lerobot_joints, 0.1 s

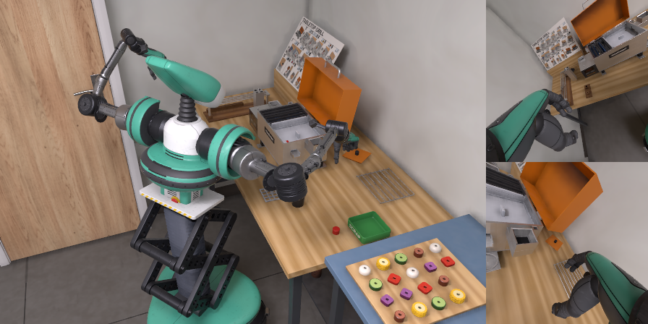R joints 79 117 -63 121 98 -52 7, 406 -469 224, 7 1 -100, 100 0 7, 73, tips 15 3 125, 23 90 126, 6 91 125, -10 40 66, -21 40 59. L joints 134 100 -67 121 113 -103 11, 305 367 402, 0 0 -100, -94 34 0, 35, tips 15 -22 124, 24 -72 126, 6 -72 125, -10 -41 66, -22 -39 60. Torso joints 205. Base. Camera -1015 -1036 1265, 66 48 -58, 57 -82 -4
{"right_j1.pos": 79.1, "right_j2.pos": 117.3, "right_j3.pos": -62.9, "right_j4.pos": 120.8, "right_j5.pos": 98.3, "right_j6.pos": -51.6, "right_j7.pos": 7.5, "right_grip.pos": 76, "right_thumb_x.pos": 15.0, "right_thumb_y.pos": 2.9, "right_thumb_z.pos": 124.6, "right_index_x.pos": 23.5, "right_index_y.pos": 90.5, "right_index_z.pos": 125.9, "right_middle_x.pos": 6.1, "right_middle_y.pos": 90.6, "right_middle_z.pos": 125.4, "right_ring_x.pos": -9.8, "right_ring_y.pos": 40.1, "right_ring_z.pos": 65.8, "right_little_x.pos": -21.1, "right_little_y.pos": 39.6, "right_little_z.pos": 59.3, "left_j1.pos": 133.8, "left_j2.pos": 99.6, "left_j3.pos": -66.8, "left_j4.pos": 121.1, "left_j5.pos": 113.1, "left_j6.pos": -103.4, "left_j7.pos": 10.7, "left_grip.pos": 37, "left_thumb_x.pos": 15.3, "left_thumb_y.pos": -21.5, "left_thumb_z.pos": 124.3, "left_index_x.pos": 23.8, "left_index_y.pos": -71.9, "left_index_z.pos": 125.7, "left_middle_x.pos": 6.3, "left_middle_y.pos": -71.8, "left_middle_z.pos": 125.4, "left_ring_x.pos": -10.2, "left_ring_y.pos": -40.6, "left_ring_z.pos": 66.3, "left_little_x.pos": -21.6, "left_little_y.pos": -38.7, "left_little_z.pos": 59.5, "t1.pos": 205.0, "forward.pos": 0.0, "left.pos": 0.0, "turn_left.pos": 0.0}

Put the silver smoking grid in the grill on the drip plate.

{"right_j1.pos": 73.7, "right_j2.pos": 109.3, "right_j3.pos": -61.8, "right_j4.pos": 113.2, "right_j5.pos": 87.8, "right_j6.pos": -50.7, "right_j7.pos": 18.6, "right_grip.pos": 76, "right_thumb_x.pos": 15.1, "right_thumb_y.pos": 2.4, "right_thumb_z.pos": 124.6, "right_index_x.pos": 23.5, "right_index_y.pos": 90.7, "right_index_z.pos": 125.8, "right_middle_x.pos": 6.0, "right_middle_y.pos": 90.8, "right_middle_z.pos": 125.4, "right_ring_x.pos": -9.8, "right_ring_y.pos": 40.0, "right_ring_z.pos": 65.7, "right_little_x.pos": -20.9, "right_little_y.pos": 39.6, "right_little_z.pos": 59.3, "left_j1.pos": 133.8, "left_j2.pos": 99.6, "left_j3.pos": -66.8, "left_j4.pos": 121.0, "left_j5.pos": 113.1, "left_j6.pos": -103.4, "left_j7.pos": 10.7, "left_grip.pos": 37, "left_thumb_x.pos": 15.4, "left_thumb_y.pos": -20.9, "left_thumb_z.pos": 124.4, "left_index_x.pos": 23.7, "left_index_y.pos": -72.0, "left_index_z.pos": 125.7, "left_middle_x.pos": 6.3, "left_middle_y.pos": -71.9, "left_middle_z.pos": 125.3, "left_ring_x.pos": -10.2, "left_ring_y.pos": -40.7, "left_ring_z.pos": 65.8, "left_little_x.pos": -21.3, "left_little_y.pos": -38.7, "left_little_z.pos": 59.6, "t1.pos": 205.0, "forward.pos": 0.0, "left.pos": 0.1, "turn_left.pos": 0.0}
